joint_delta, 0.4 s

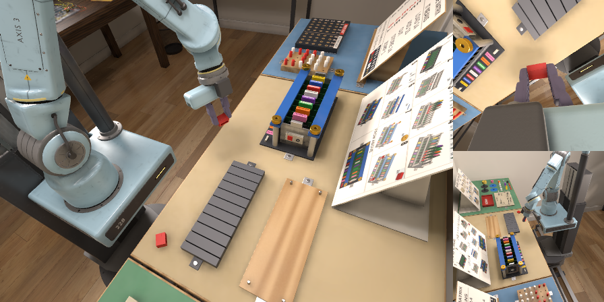R joints -85 20 -45 124 -15 41 63, 371 256 151, 27 -14 -95, -47 -88 0, 27. Torso joints 461. Base. Camera 634 -142 567, -37 53 -76, 88 46 -11

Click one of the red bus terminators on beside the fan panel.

R702505720417591562066473
